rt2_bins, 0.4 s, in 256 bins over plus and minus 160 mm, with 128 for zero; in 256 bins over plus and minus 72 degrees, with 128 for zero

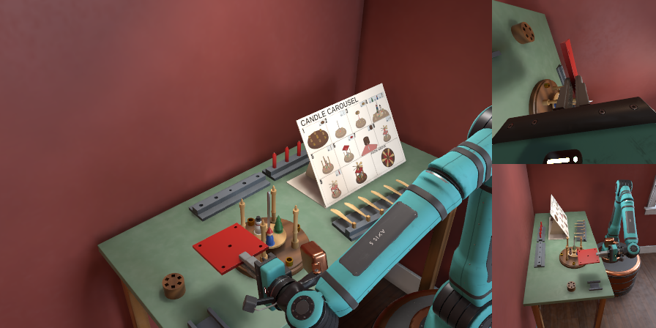R 394 537 190, 99 -12 -12, 12 0 99, 8. Camera -178 1022 961, 63 -55 -56, -68 -74 -4

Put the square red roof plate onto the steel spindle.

0 146 58 166 127 121 124 255
